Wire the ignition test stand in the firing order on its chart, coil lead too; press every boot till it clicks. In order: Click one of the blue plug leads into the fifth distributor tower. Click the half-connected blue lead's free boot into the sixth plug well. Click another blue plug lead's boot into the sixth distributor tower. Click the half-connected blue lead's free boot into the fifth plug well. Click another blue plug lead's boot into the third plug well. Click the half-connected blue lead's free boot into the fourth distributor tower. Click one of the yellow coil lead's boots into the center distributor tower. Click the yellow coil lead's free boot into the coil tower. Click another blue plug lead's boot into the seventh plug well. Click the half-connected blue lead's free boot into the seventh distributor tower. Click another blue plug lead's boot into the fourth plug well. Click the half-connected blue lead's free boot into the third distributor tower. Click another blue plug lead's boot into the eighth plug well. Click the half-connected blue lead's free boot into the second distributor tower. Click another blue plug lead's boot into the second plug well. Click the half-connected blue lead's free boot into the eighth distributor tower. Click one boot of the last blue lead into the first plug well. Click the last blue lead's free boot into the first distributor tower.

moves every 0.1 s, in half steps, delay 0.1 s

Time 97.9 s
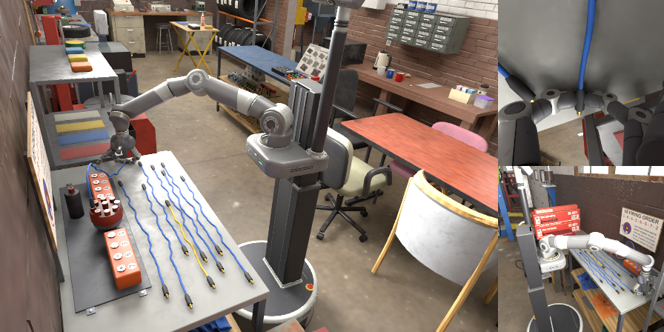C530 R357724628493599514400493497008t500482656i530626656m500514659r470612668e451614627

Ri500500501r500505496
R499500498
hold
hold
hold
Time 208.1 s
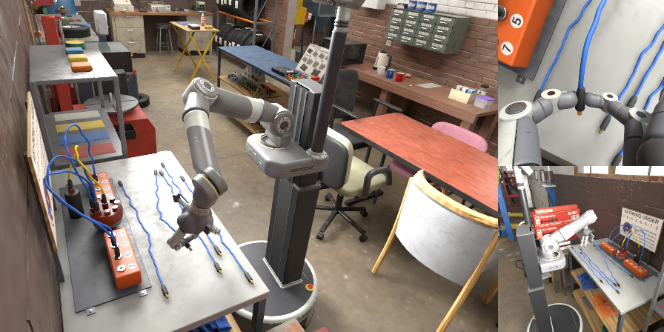C530 R458697460462591517558509581007t500483657i530623658m500514659r470624657e467600537

R458484461521476546500e550514434
R456488461521476546500
R454490460521476546500
R448494462521476546500
R444494463521476546500e529544457
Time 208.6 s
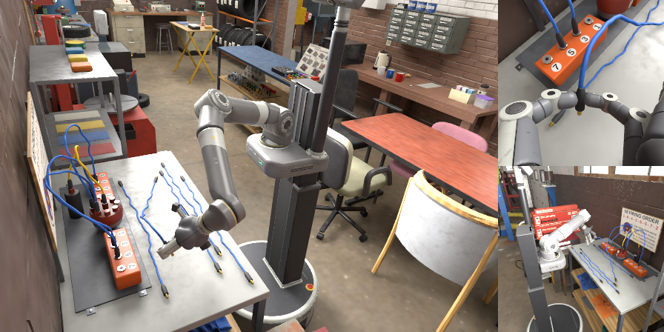C530 R445693450426564520534510594007t500483657i530623658m500514659r470624657e479606521

R437496465521478546500e520552464
R429498468519478546500e514552472
R425502475513480542500e505550482
R426506484511482534500e496542493
R434508491506486525500e489536499
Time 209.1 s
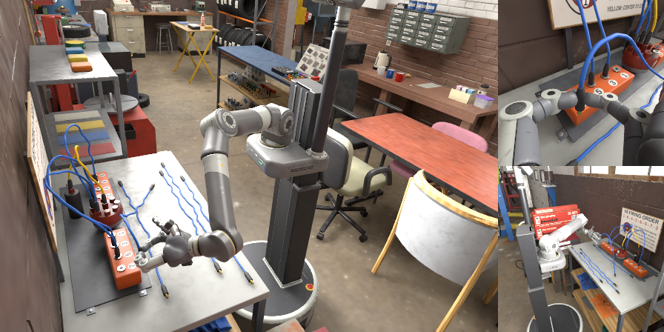C530 R425692441405527513514502599007t500483657i530623658m500514659r470625657e482620515

R447512498504490518500
R461514502502492512500
R470516503500494508500
R480508504
R492504502
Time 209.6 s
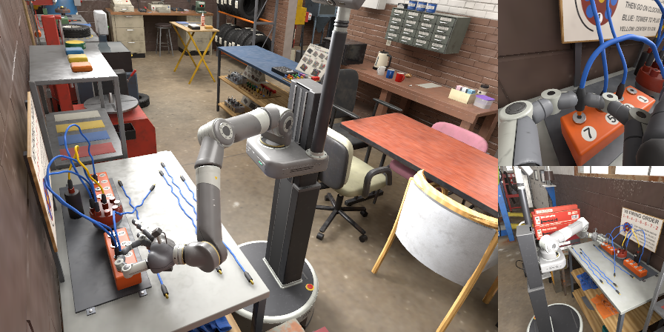C530 R414695441401514507507500600007t500483657i530623658m500514659r470625657e480625515

hold
hold
hold
hold
hold
